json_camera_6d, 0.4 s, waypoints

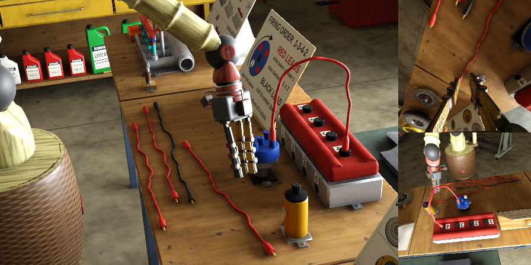R 104 83 1519, 18 97 17, 67 -24 70, 26. Camera 951, -6 -88 -47
{"arm": {"position": [0.104, 0.083, 1.519], "rotation": [-0.722, 0.014, 0.692, 0.669, -0.244, 0.702], "gripper": 0.026}}

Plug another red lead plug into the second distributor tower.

{"arm": {"position": [0.152, 0.200, 1.460], "rotation": [-0.337, -0.195, 0.921, 0.931, -0.216, 0.294], "gripper": 0.026}}
